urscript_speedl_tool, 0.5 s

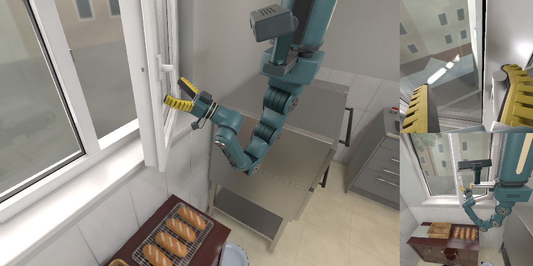R -83 290 654, -89 -41 22, -29 12 -95, 92. Base. Camera 1972, 2 58 81, 100 -4 0

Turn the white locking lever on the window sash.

speedl(in_tool([-0.040, -0.066, 0.024, 0.00, -0.01, -0.67]), a=5)
rq_move(0)
set_base([0.000, 0.000, -0.002])
